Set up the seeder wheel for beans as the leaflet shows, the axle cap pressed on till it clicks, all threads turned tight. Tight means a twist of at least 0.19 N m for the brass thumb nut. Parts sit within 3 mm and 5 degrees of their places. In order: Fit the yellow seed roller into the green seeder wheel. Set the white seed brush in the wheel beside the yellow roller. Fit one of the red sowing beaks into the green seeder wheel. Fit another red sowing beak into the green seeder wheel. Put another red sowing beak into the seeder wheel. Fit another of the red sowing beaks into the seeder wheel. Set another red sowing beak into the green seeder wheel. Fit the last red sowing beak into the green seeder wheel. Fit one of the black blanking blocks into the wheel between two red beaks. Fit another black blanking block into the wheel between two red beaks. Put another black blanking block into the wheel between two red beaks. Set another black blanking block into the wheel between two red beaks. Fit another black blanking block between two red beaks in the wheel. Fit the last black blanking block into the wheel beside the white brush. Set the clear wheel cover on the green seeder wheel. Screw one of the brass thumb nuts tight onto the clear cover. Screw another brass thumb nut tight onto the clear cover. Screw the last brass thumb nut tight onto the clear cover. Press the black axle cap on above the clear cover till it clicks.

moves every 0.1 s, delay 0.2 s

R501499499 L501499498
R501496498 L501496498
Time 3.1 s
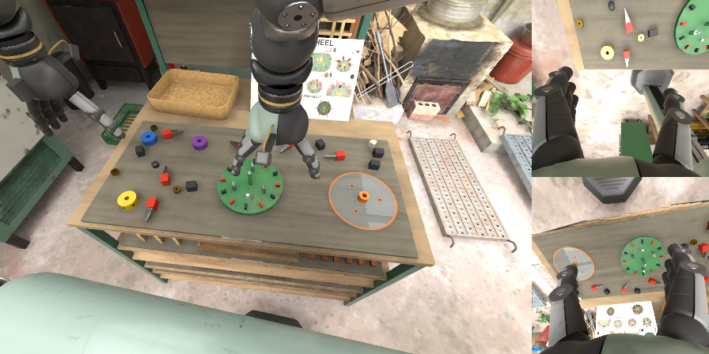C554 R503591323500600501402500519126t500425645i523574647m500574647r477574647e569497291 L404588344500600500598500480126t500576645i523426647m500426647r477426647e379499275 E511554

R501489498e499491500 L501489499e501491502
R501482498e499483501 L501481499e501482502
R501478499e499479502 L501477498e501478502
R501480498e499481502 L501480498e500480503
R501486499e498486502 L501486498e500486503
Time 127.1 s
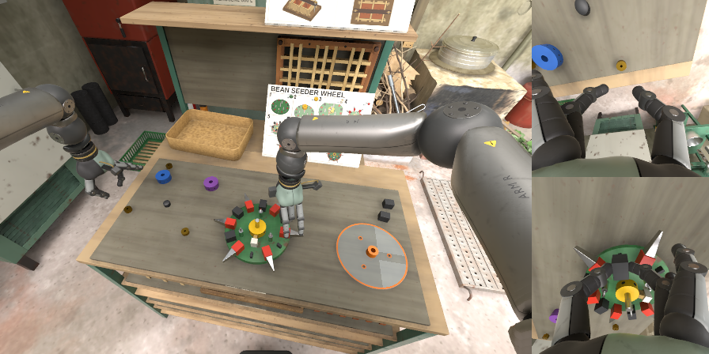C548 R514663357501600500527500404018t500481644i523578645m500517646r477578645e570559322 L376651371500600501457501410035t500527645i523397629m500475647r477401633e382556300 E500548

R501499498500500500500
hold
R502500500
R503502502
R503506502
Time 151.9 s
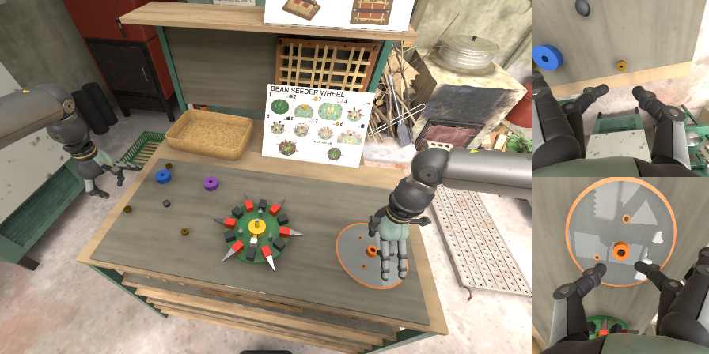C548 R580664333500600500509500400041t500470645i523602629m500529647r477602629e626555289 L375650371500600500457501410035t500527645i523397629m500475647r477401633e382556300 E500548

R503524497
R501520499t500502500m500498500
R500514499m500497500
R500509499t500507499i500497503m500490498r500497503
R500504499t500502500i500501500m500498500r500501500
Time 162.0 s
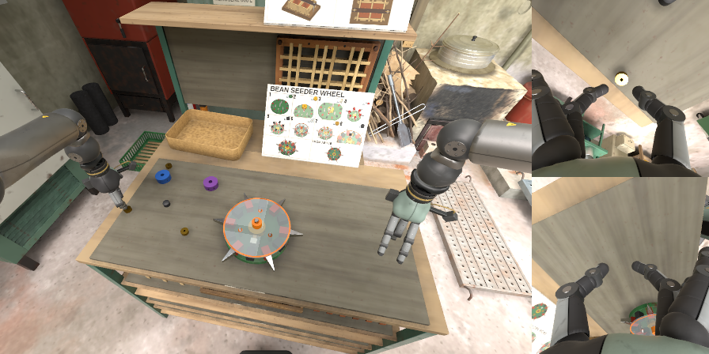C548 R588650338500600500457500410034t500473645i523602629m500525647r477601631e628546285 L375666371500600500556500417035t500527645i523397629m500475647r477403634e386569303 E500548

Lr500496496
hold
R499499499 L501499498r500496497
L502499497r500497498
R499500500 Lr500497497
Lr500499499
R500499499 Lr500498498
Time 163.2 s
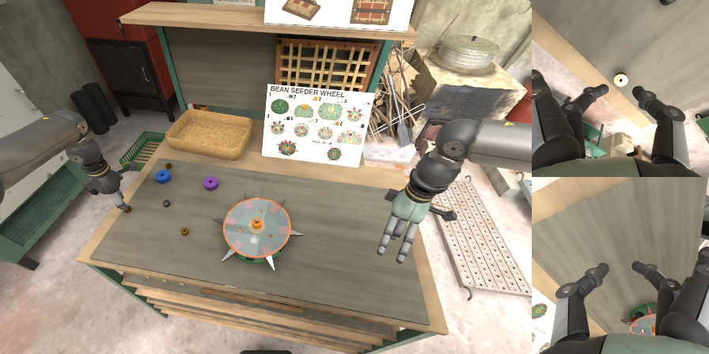C548 R588650338500600500457500410034t500473645i523602629m500525647r477601631e628546285 L375669371500600500558500419035t500527645i523397629m500475647r477399631e386570302 E500548

L501513499t500496500m500503500r500498498
L500509498t500497499m500505499r500499499
L500505498t500499500m500501500r500498498
Lt500499500m500502500r500498498
Lt500495499i500501501m500506498r500499499
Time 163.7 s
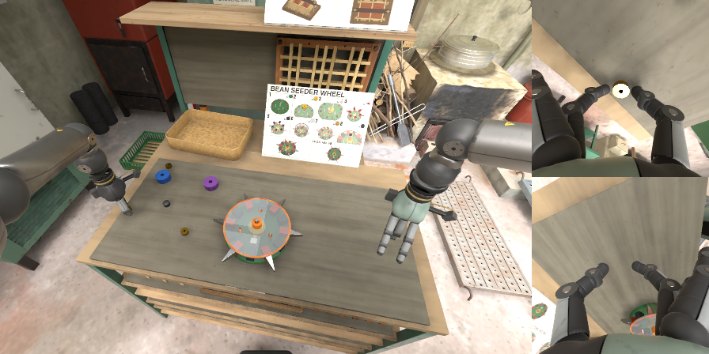C548 R588650338500600500457500410034t500473645i523602629m500525647r477601631e628546285 L375677371500600500562500422030t500525645i523397629m500478646r477400631e390575304 E500548

Lt500498500i500500499m500502500r500498498
Lt500496501m500503501
Lt500496500i500499499m500502501
Lt500496500m500504500r500497497
Lt500499499m500502499
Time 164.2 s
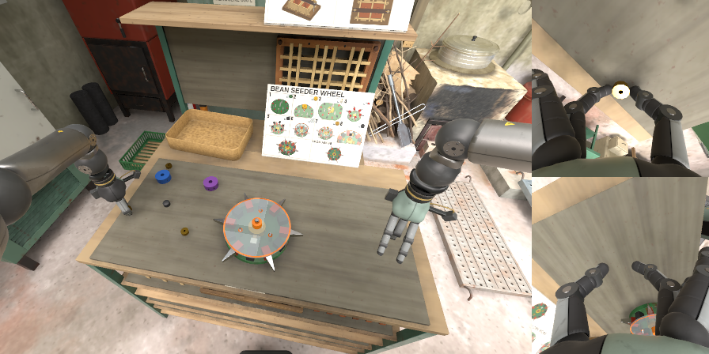C548 R588650338500600500457500410034t500473645i523602629m500525647r477601631e628546285 L375678371500600500562500422024t500522645i523400632m500481647r477400632e390576304 E500548

Lt500496498i500499499m500508497r500498498
Lt500492497i500503502m500513495r500502501
Lt500491497i500506505m500514495r500505504
Lt500491497i500506505r500505504
Li500505503r500504503
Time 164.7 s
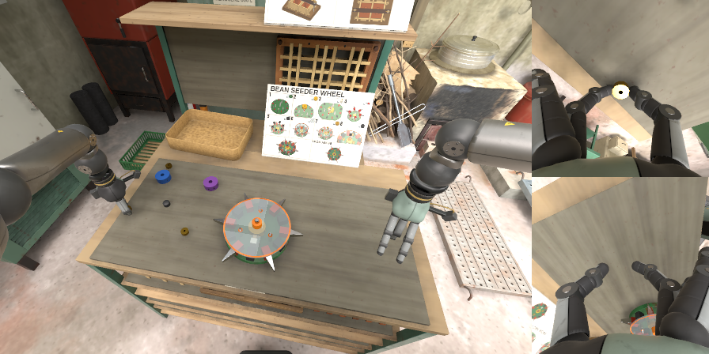C548 R588650338500600500457500410034t500473645i523602629m500525647r477601631e628546285 L375678371500600500562500422020t500520644i523403634m500483646r477404635e390576304 E500548

Li500504503r500503502
Li500503502
Li500505503r500502501
L501498498i500503502r500502501
L503491498500501500500i500503502r500503502
L507485497500503500500i500502501r500504502e494488500
L518483496500505500500
L532484495500507500500
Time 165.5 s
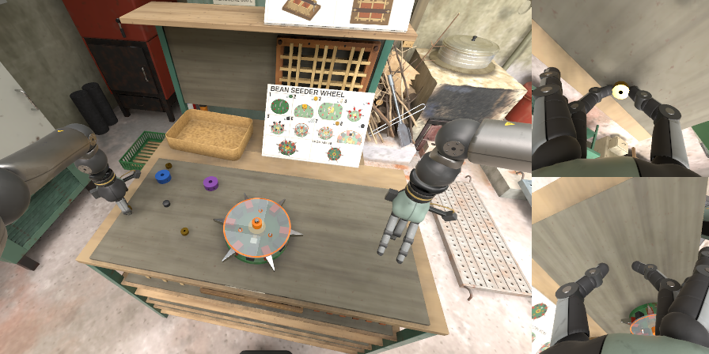C548 R588650338500600500457500410034t500473645i523602629m500525647r477601631e628546285 L376676370500600500562500421019t500520644i523413641m500483646r477412641e390575304 E500548

L547485495500509500500i500502501r500503502
L558485495500510500500r500504502
L564486495499510500500
L565487494499510500500i500502501r500501500e514495512
L566487494500509499500r500501500
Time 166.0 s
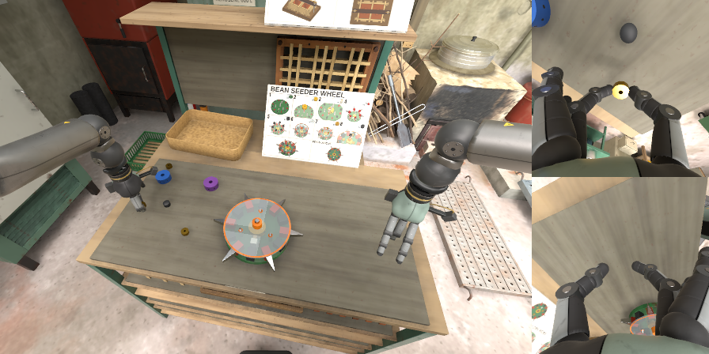C548 R588650338500600500457500410034t500473645i523602629m500525647r477601631e628546285 L398668369500600500548500413019t500520644i523416643m500483646r477418644e385570302 E500548

L564488494500509499500i500502501r500502501
L565489494500509500500e527493519
L564490494500509500500e532489522
L564490495500509500500e535490520
L564491494500509499500e539490521
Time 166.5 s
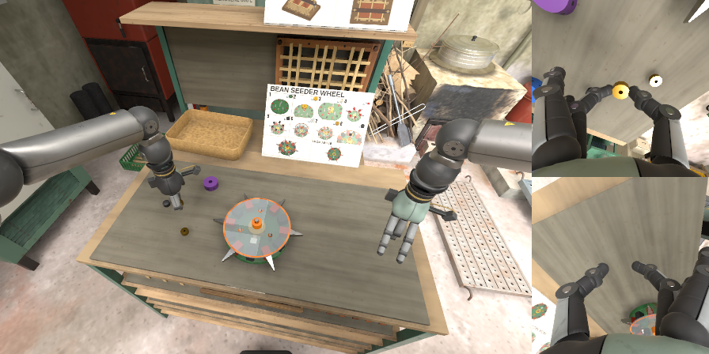C548 R588650338500600500457500410034t500473645i523602629m500525647r477601631e628546285 L430662366500600500534500406019t500520644i523418644m500483646r477421645e393567308 E500548

L565492494500509499500e542492519
Re498498503 L564493494500509500500e547496518
L564494495500510500500e552493516
L563495495500510499500e554491514
L556497495500509499500
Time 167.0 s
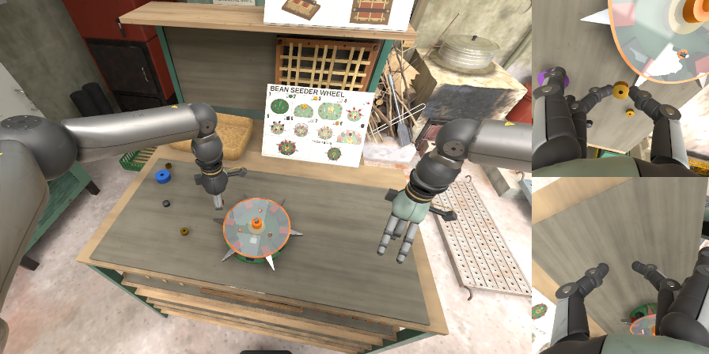C548 R588650338500600500457500410034t500473645i523602629m500525647r477601631e628545285 L468658363499600500516500401019t500520644i523418644m500483646r477421645e419561320 E500548

L546499495500508500500
L531505496500508500500
L518508497501507499500
L508506498
hold
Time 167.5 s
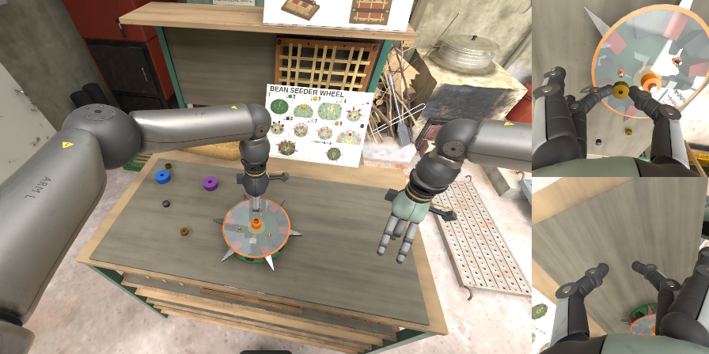C548 R587650338500600500457500410034t500473645i523602629m500525647r477601631e627545285 L491658362499600499501499400019t500520644i523418644m500483646r477421645e436561322 E500548

L499499499500500500500
hold
hold
hold
hold
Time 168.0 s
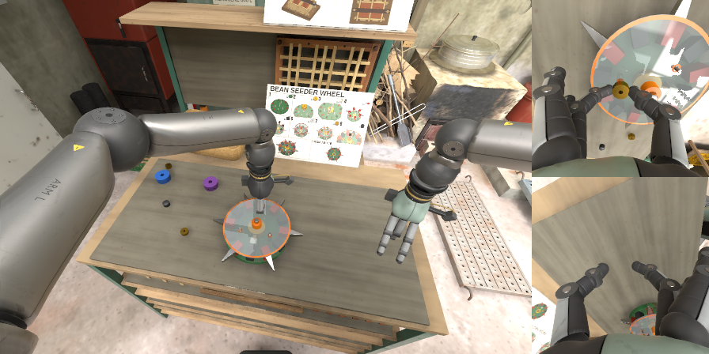C548 R587650338500600500457500410034t500473645i523602629m500525647r477601631e627545285 L494660362500600500498500400019t500520644i523418644m500483646r477421645e438562322 E500548

L497499499
L496500500
hold
hold
hold
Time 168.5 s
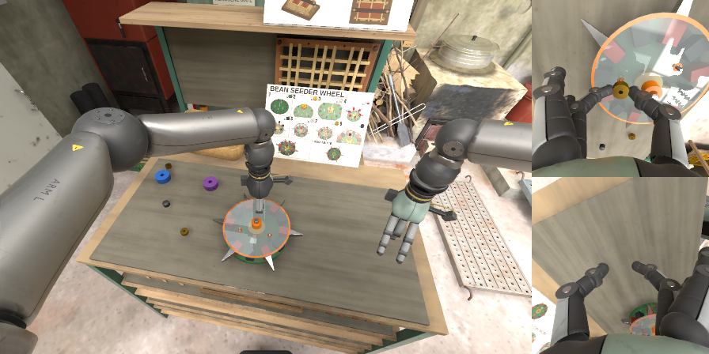C548 R587650338500600500457500410034t500473645i523602629m500525647r477601631e627545285 L493660362500600500498500400019t500520644i523418644m500483646r477421645e437562322 E500548

L499500498
L499502497
L498504498
L498506499500500501500
L499507499
L500506498500503500500
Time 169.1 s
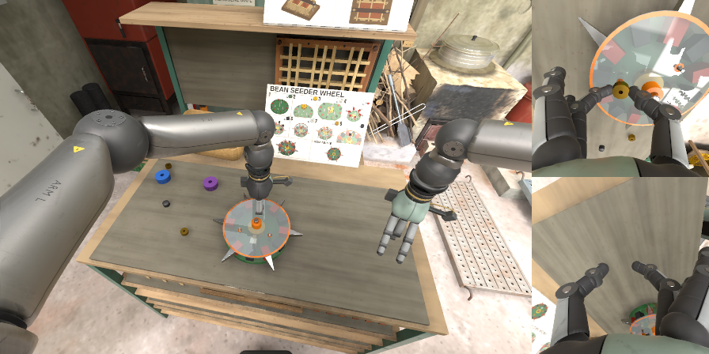C548 R587650338500600500457500410034t500473645i523602629m500525647r477601631e627545285 L493662362500600500498500400019t500520644i523418644m500483646r477421645e437563322 E500548

L499503498500520500500
L499500498500539500500e505490501
L499500498500548500500
L499500499500549500500
L499500499499549500500
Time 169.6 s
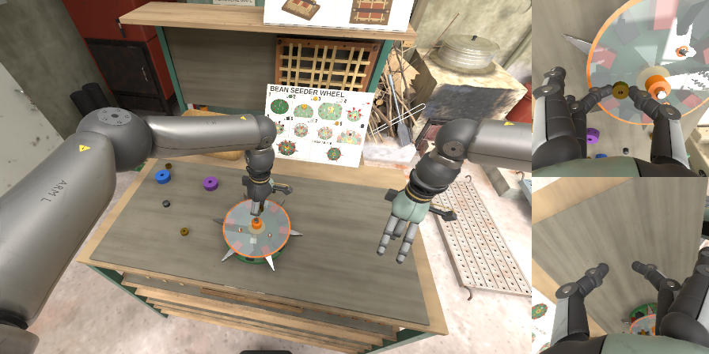C548 R587650338500600500457500410034t500473645i523602629m500525647r477601631e627545285 L493664362499600500461500408019t500520644i523418644m500483646r477421645e439562322 E500548

L499499499499549500500e509486501
L499499499500549501500
L499499499500549501500
L499499499500549500500
L499499499500549500500
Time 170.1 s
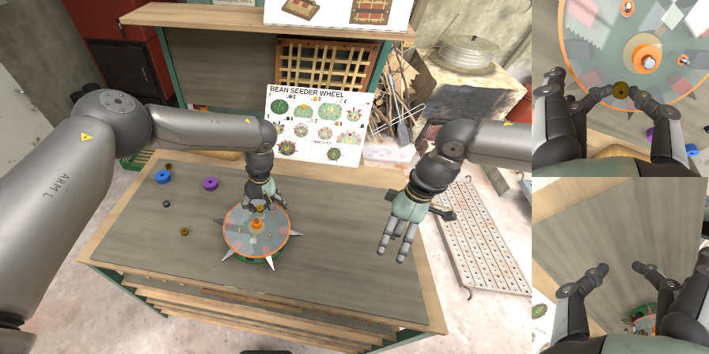C548 R587650338500600500457500410034t500473645i523602629m500525647r477601631e627545285 L493664361500600501403500475019t500520644i523418644m500483646r477421645e442555322 E500548

L499499499500549500500e504500499
L499500499500545501500
L499499499500529500500
L499499500500511500500
hold
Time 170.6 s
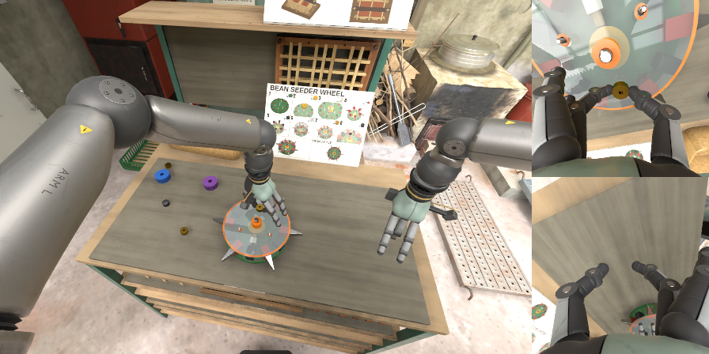C548 R587649338500600500457500410034t500473645i523602629m500525647r477601631e627545285 L493663361500600500419500559019t500520644i523418644m500483646r477421645e443549322 E500548

hold
L499499499500498500500t500493498i500501500m500510497
L499500499500493500500t500498499m500503499
L500501500500476500500t500501500i500499500m500499500
L500501500500458500500i500499500
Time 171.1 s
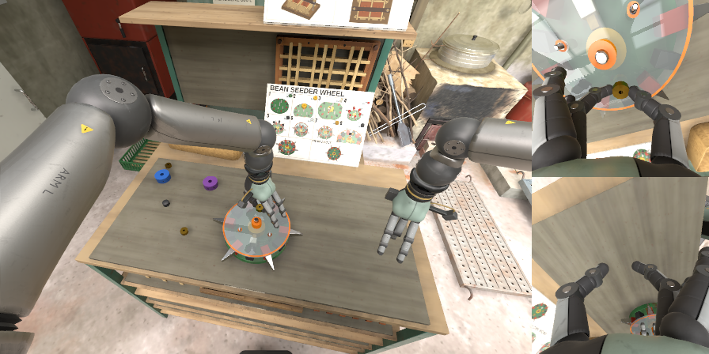C548 R587650338500600500457500410034t500473645i523602629m500525647r477601631e627545285 L493663361500600500419500558020t500520644i523419644m500483646r477421645e443549322 E500548

L500501499500447500500t500501500
L499500498500445500500t500501500m500499500
L500500497501443499500t500502500m500498500
L500500498501443499500e497516499
L499500498500443499500
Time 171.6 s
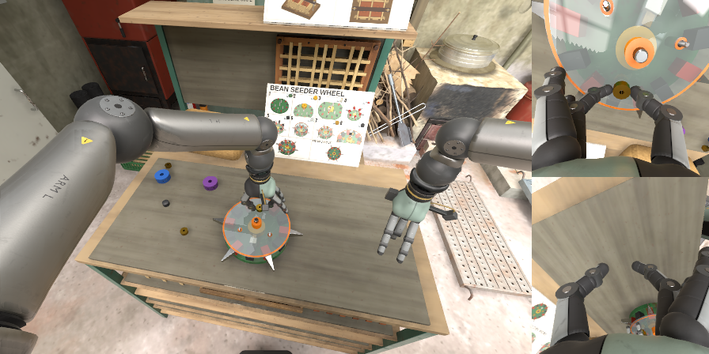C548 R587650338500600500457500410034t500473645i523602629m500525647r477601631e627545285 L494664362500600500405500468025t500523645i523418644m500481646r477421645e440559322 E500548

L499499498500443500500
L498499499501443500500e501506499
L498499499501444500500t500499500i500479485m500501500r500476484
L499499499501443499500t500496500m500504500
L499500498500448499500e500512498
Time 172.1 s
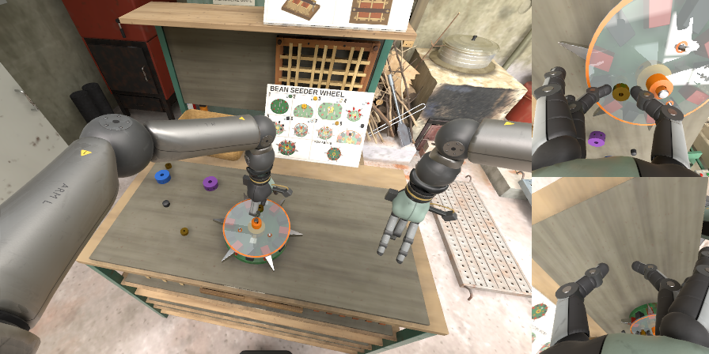C548 R587650338500600500457500410034t500473645i523602629m500525647r477601631e627545285 L494664362500600500471500404027t500524645i523417643m500479646r477420645e439565322 E500548

L499499498500467500500t500496500
L499499498t500497499i500499499m500505498r500499499
L500499499501498500500t500492497i500504503m500514494r500504504
Lt500489496i500506505m500520492r500506505
L499499498t500490496i500506505m500517493r500506505
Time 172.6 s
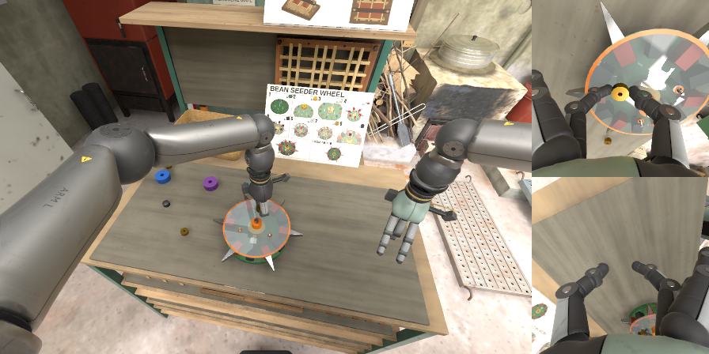C548 R587650338500600500457500410034t500473645i523602629m500525647r477601631e627545285 L493665362500600500531500405021t500520645i523398630m500482646r477398630e438568321 E500548

Lt500489496i500506505m500518493r500506505
L499499498500504500500i500506505r500506505
L499498499499524500500t500490497i500507505m500517494r500507505
L499498499499545500500i500506504r500504503
L499498499500555500500r500503502e505487502
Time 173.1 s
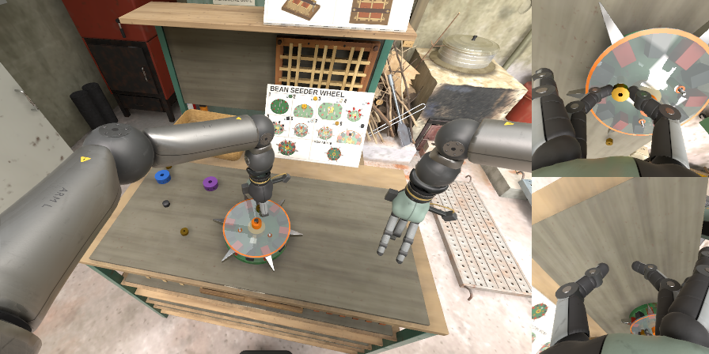C548 R587650338500600500457500410034t500473645i523602629m500525647r477601631e627545285 L494665362500600500517500402019t500520644i523408638m500483646r477409638e438568321 E500548

L499499499500556500500i500504502m500515494
L499499499500556500500t500491497i500504502m500514495
L499498499500557501500i500504502m500513495e509483501
L499498500500557501500t500492497i500504502m500512495r500501500
L499498500499557501500i500504502m500512496
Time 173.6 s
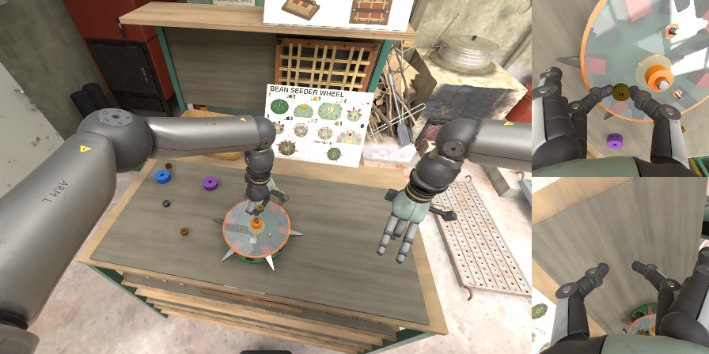C548 R587650338500600500457500410034t500473645i523602629m500525647r477601631e627545285 L494665362500600500431500427019t500520645i523415642m500484646r477412640e439562322 E500548

L499498500499557500500i500504502m500511496r500502501
L499498501500557500500i500503501r500505503e510483500
L499498501500557500500
L500498501500553500500t500493498m500508497r500503501e507492500
L500498501500531500500t500498499i500499500m500503499r500498499
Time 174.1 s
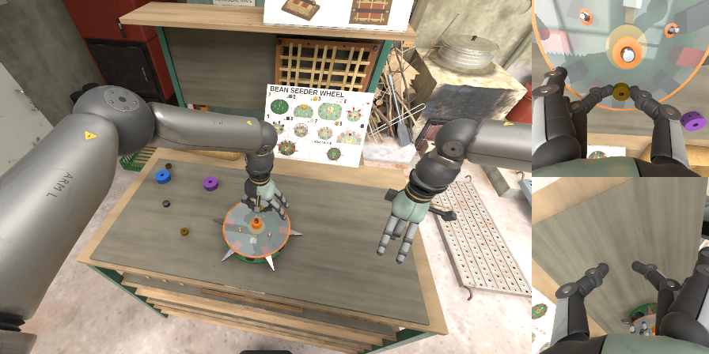C548 R587650338500600500457500410034t500473645i523602629m500525647r477601631e627545286 L494665361500600500403500525019t500521645i523420644m500484646r477416642e443553322 E500548

L500498500501507500500t500501500m500501500r500496498
L499498500501481500500m500500499
L498499499500462499500t500501500m500500499
L497500498500452499500t500501500
L498499498501450500500t500503500m500498500
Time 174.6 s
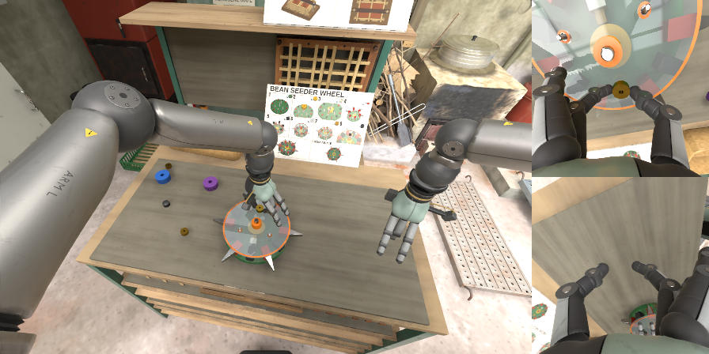C548 R587650338500600500457500410034t500473645i523602629m500525647r477601631e627545285 L493665362500600500406500535023t500522645i523419644m500481646r477413641e442553322 E500548

L498499498500450500500t500503500
L499500498500449499500e498514500
L499500499501449499500t500501500i500490494m500498500r500493495
L499499499501450500500t500499500i500488493r500492494
L499499498500450500500t500499500i500488492r500491494
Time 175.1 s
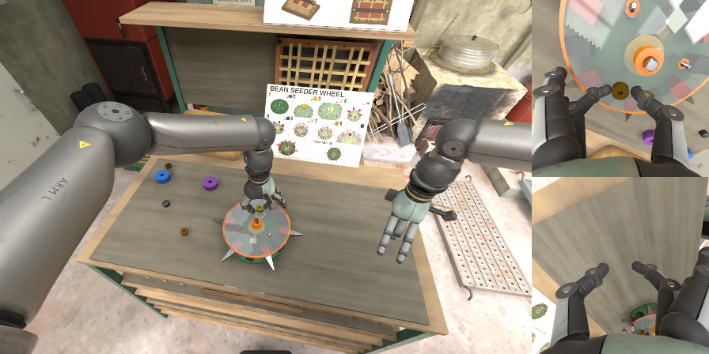C548 R587650338500600500457500410034t500473645i523602629m500525647r477601631e627545285 L493664362500600500412500453028t500525645i523419644m500480646r477413641e440559322 E500548

L499500498500449499500i500489493m500499500r500492494e502509500
L498500499501450499500i500491493r500493495e501503500
L499499499501450500500t500499500i500491493m500501500r500495495
L499499498500450500500t500496500m500504500
L499499498500453499500t500496500
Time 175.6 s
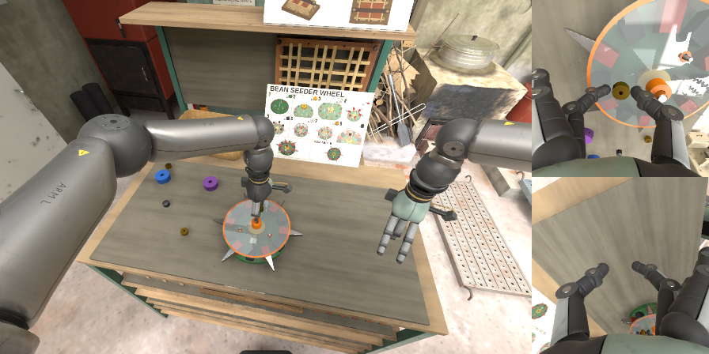C548 R587650338500600500457500410034t500473645i523602629m500525647r477601631e627545285 L493664362500600500486500401029t500524645i523402633m500478646r477401633e438565322 E500548

L498499498501471500500t500496500m500504500
L499500498501489500500t500496499i500501501m500506498r500500501
Lt500490496i500504503m500515494r500503503
Lt500486494i500507506m500522490r500506505
Lt500487495i500506505m500520492r500506505
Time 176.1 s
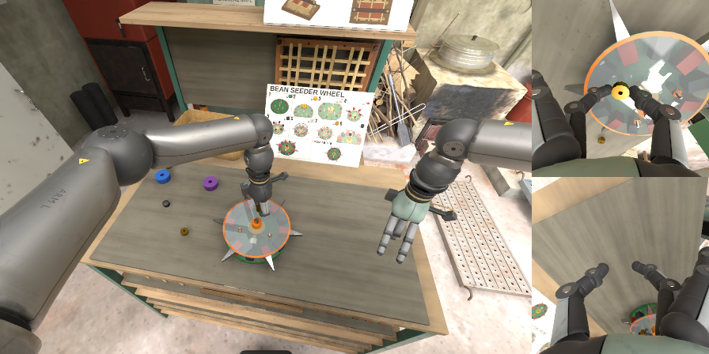C548 R587650338500600500457500410034t500473645i523602629m500525647r477601631e627545285 L493664362500600500540500408021t500520645i523398629m500481646r477398629e437569321 E500548

Li500506505m500520492r500506505
Li500506505r500506505
L500498498i500507505r500507505
Lr500507504
hold
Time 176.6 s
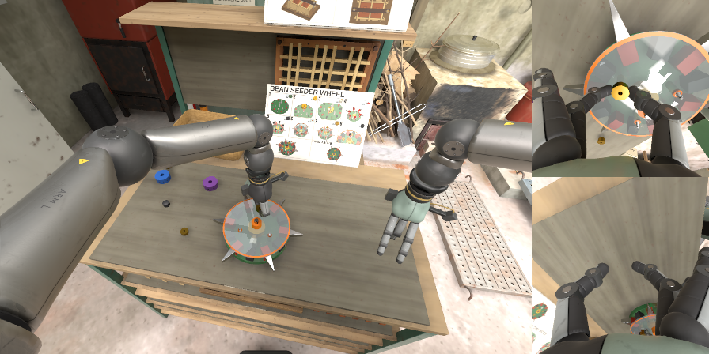C548 R587650338500600500457500410034t500473645i523602629m500525647r477601631e627545285 L493665362500600500539500408019t500519644i523407637m500482645r477407637e437569321 E500548

Lr500506504
Lm500521492r500507504
L500498498500511500500
L500498499499531500500r500503501
L500498499499546500500m500520492r500502501e507486502
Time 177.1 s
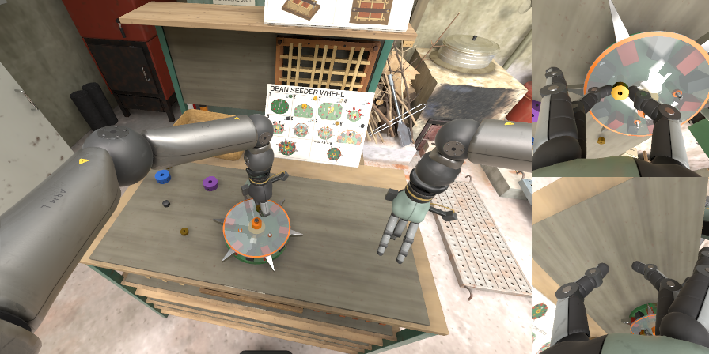C548 R588650338500600500457500410034t500473645i523602629m500525647r477601631e627545285 L493664361500600500534501406019t500519644i523414642m500482646r477418644e437569321 E500548

L500498499500551500500t500489496r500503501
L500498498500551500500m500519492
L500498498499550500500t500489496m500518493
L500498499499550500500
L500498498500551500500t500490496m500517493e508485502
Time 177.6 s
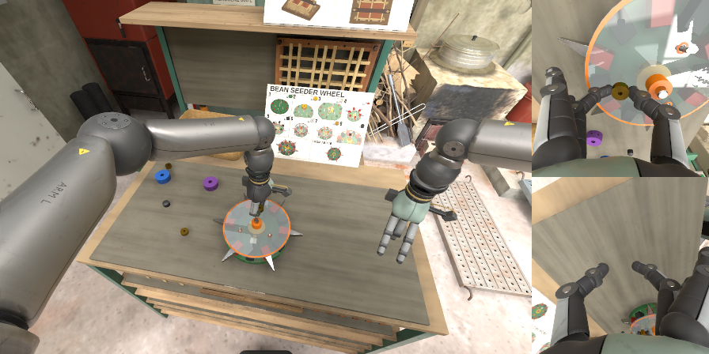C548 R588650338500600500457500410034t500473645i523602629m500525647r477601631e627545285 L493665361500600500456500410019t500519644i523414642m500482646r477422645e438564322 E500548

L500498498500551500500
L500498498500551501500m500516494
L499498499500550501500
L499498499499550500500
L499498498499550500500
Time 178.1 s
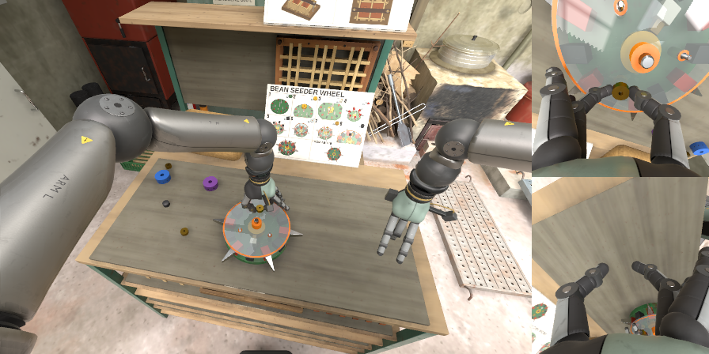C548 R588650338500600500457500410034t500473645i523602629m500525647r477601631e627545285 L493665361500600500400500492019t500520644i523414642m500483646r477422645e442555322 E500548

L499498498500551501500
L499498499500538501500t500494498i500499499m500508497
L499498499500516500500t500499500i500499500m500500501
L499498499500491500500t500501500m500499500
L499498499501466499500
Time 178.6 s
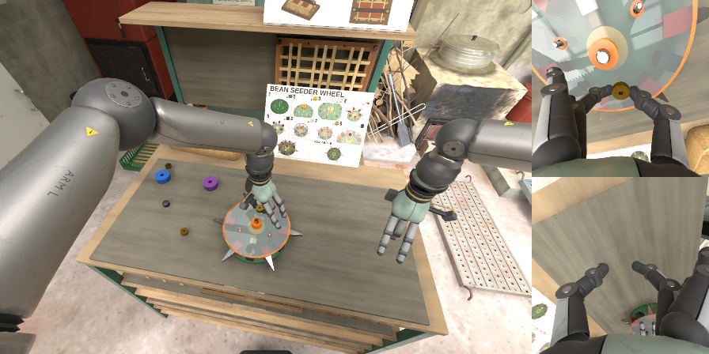C548 R587650338500600500457500410034t500473645i523602629m500525647r477601631e627545285 L493665361500600500419500559021t500521644i523415643m500482646r477422645e444550322 E500548

L498499498501451499500t500501499m500500499
L498500498500445500500m500499500r500498499
L499500498500443500500t500501500i500499500m500498500
L499500498501444499500t500501500
L499500499501443499500e497514499
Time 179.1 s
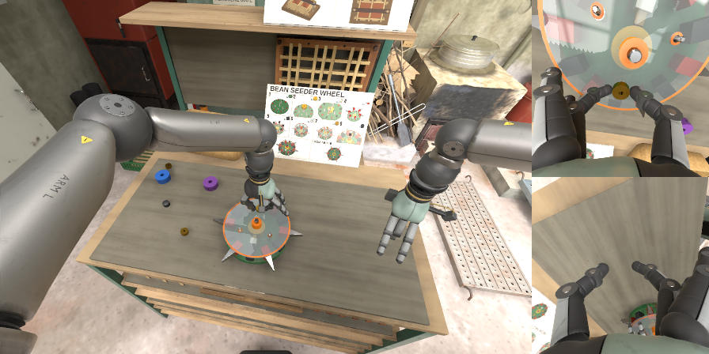C548 R587650338500600500457500410034t500473645i523602629m500525647r477601631e627545285 L494665361500600500401500489024t500522644i523413641m500481646r477421645e441556322 E500548

L499499499500443499500
L499499499500444499500i500494496m500499500r500492496e500511499
L498500498500443500500t500501500i500494496r500485491e502508499
L499499499501443500500t500498501i500484487m500503501r500479486
L499499498501443500500t500497501m500504501
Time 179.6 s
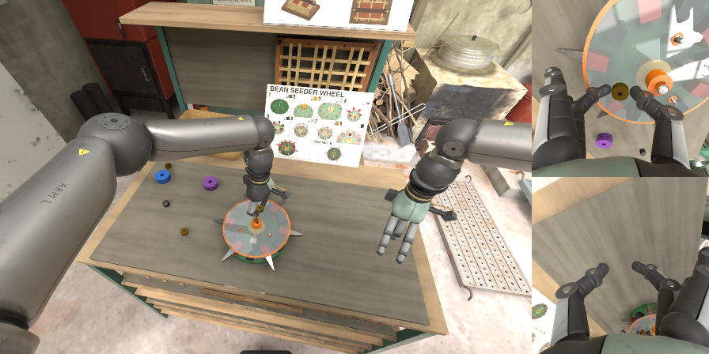C548 R587650338500600500457500410034t500473645i523602629m500525647r477601631e627545285 L493665362500600500471500404027t500523644i523411640m500478646r477413641e438565322 E500548

L498499498501457500500t500496500m500504500e501508499
L499499498500478500500t500499500m500503499
Lt500496498i500496497m500509496r500501501
Lt500494497i500501501m500513495r500506505
L499499498t500493497i500504503m500514495
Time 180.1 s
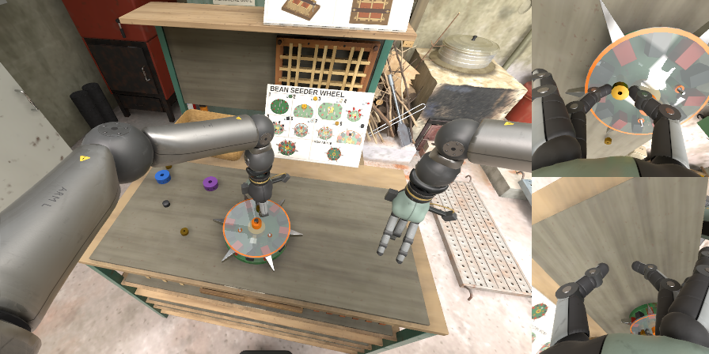C548 R587650338500600500457500410034t500473645i523602629m500525647r477601631e627545285 L493665362499600500532500405022t500521645i523402633m500481647r477398630e438568321 E500548

L499499498500513500500t500492497i500507505m500516494r500506505
L499498499500535500500t500491497i500506505m500518493r500506505
L499498499500551500500i500507504r500506505
L499498498500556500500t500490497i500507504m500518493r500506504
L499498499499558500500i500506504e507485501
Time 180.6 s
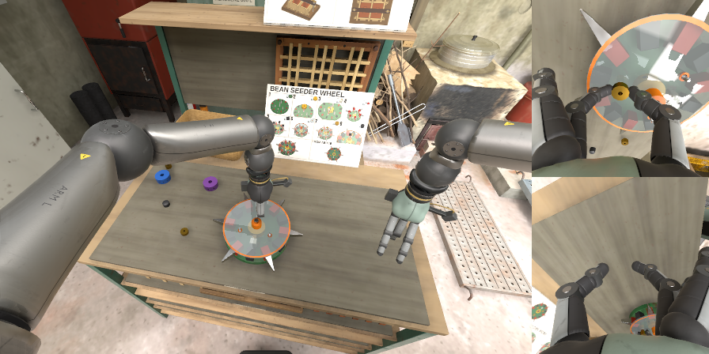C548 R587650338500600500457500410034t500473645i523602629m500525647r477601631e627545285 L493665362499600500499500400019t500519644i523408638m500482646r477406637e438567321 E500548

L500498499499558500500i500507504
L500498499500557500500t500491497i500505503m500517494
L499498499500556500500i500502501m500515494e508484500
L499498499500557501500t500491497i500501500m500514495
L499498499500557501500t500492497m500513495
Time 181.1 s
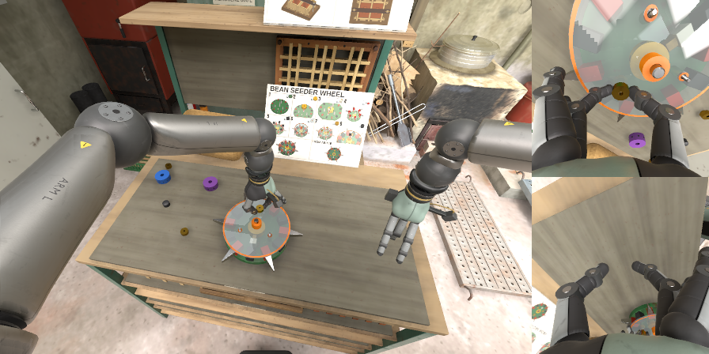C548 R587650338500600500457500410034t500473645i523602629m500525647r477601631e627545285 L493665361500600500412500453019t500520644i523418644m500483646r477415643e440560322 E500548

L499498499500557501500i500502501
L499498499499556500500i500503501m500512495
L499498499499543500500t500496499i500501500m500506498r500498499e506494500
Lt500499500i500499499m500500501r500499500
L499498499501493500500t500501500i500498499m500499500
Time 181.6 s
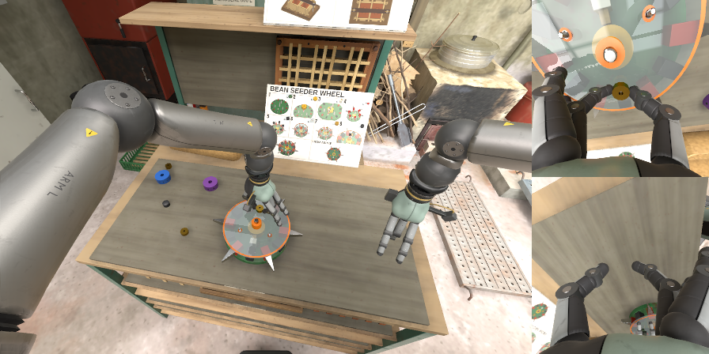C548 R587650338500600500457500410034t500473645i523602629m500525647r477601631e627545285 L493665361500600500414500552020t500520644i523421645m500483646r477415643e444551322 E500548

L499499499501470500500
L499500498500456500500t500501500m500500499r500501500
L498500498500451499500t500501500i500498499m500499500r500500501
L499500498500450499500t500502500i500497499m500497500
L498500498501450500500t500503500r500499499e498515500
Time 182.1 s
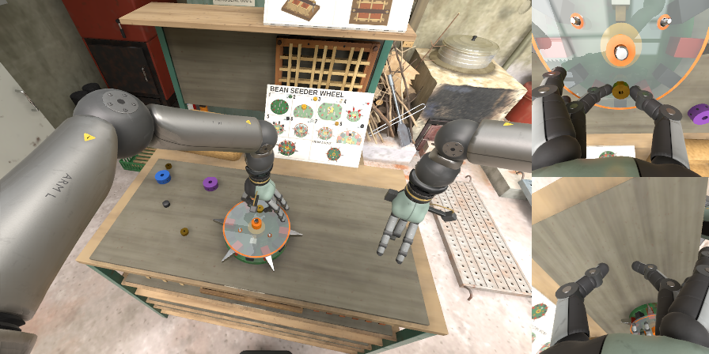C548 R587651338500600500457500410034t500473645i523602629m500525647r477601631e627545285 L493665361500600500401500516024t500522645i523419644m500481647r477416643e442554322 E500548

L498500498501450500500t500502500i500492495r500493495
L499499499501450499500i500488492m500498500r500486490
L499500499500450499500i500488492r500486491e500513499
L499500499500449499500i500490493r500491494
L499499498500450500500i500493495r500490492e503505499
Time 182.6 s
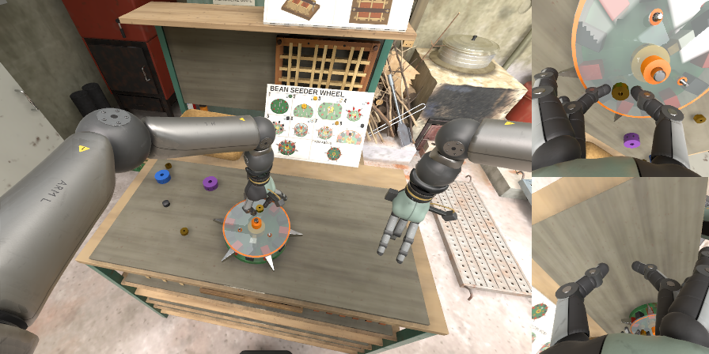C548 R587650338500600500457500410034t500473645i523602629m500525647r477601631e627545285 L493665362500600500428500430029t500525645i523408637m500478647r477411640e438562322 E500548

L498499498501449500500i500496497r500494495
L500500499501450500500t500497500i500496497m500504500r500494494e501508498
L499500498501450499500t500495500m500505500
L500500499501461499500m500505500r500497497
L498500499500481500500t500498499m500505498r500498499
